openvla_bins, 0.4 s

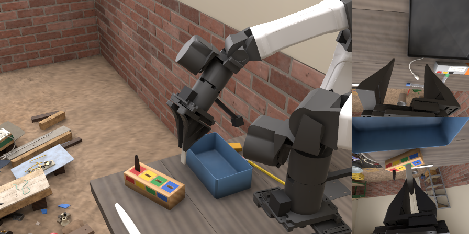R 21 64 943, -56 82 5, 56 43 -71, 14. L 237 204 696, 0 87 49, 30 47 -83, 75. Camera 644, -3 -87 -50

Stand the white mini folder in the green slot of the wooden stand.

90 138 116 124 85 104 43 128 128 128 128 128 128 255
